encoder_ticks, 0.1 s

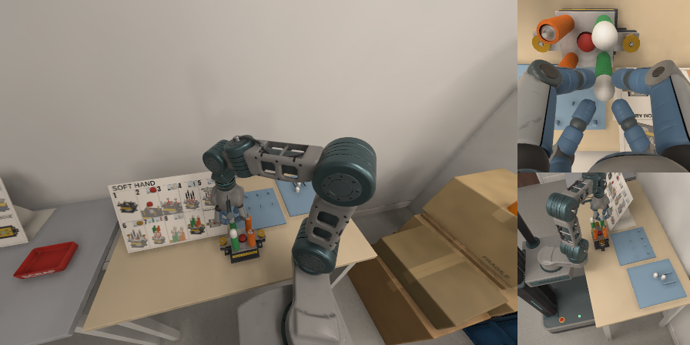R joints 17 -70 -6 116 0 70 5, 395 184 218, 0 1 -100, 67 74 1, 33, tips 0 -25 157, 25 0 157, 0 27 158, -26 0 157. Torso joints 588. Base. Camera 23 149 747, 74 -13 -67, -17 -99 0
2243,1255,1982,3366,2044,2841,2108,33,0,-25,157,25,0,157,0,27,158,-26,0,157,588,0,0,2048

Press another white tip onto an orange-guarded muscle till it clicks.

2243,1273,1963,3322,2042,2904,2100,38,0,-29,157,29,0,157,0,28,158,-28,0,158,588,0,0,2048
